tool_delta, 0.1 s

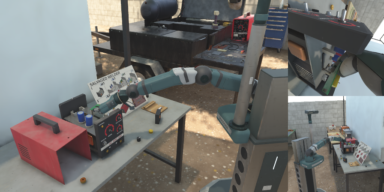R -265 625 1057, -65 49 58, -62 8 -78, 0, tips 6 51 119, 20 37 119, 2 55 127. Base. Camera 816, -1 46 89, 100 2 0

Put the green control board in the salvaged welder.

R511503505501504499500t517535473i498481487m504477487 B500500500
